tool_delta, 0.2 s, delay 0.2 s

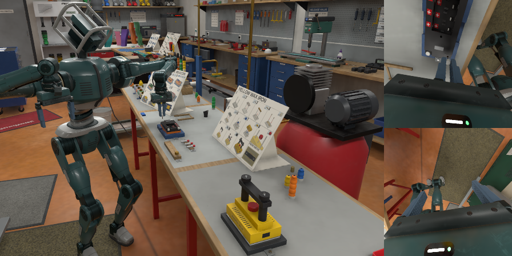R -529 390 1120, 0 100 0, -65 0 -76, 110. L -172 531 1614, 0 100 1, -94 0 -33, 10. Base. Camera 622, 0 36 93, 100 1 0

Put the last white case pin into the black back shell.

R500500501 L495499507500499500490 B500500500
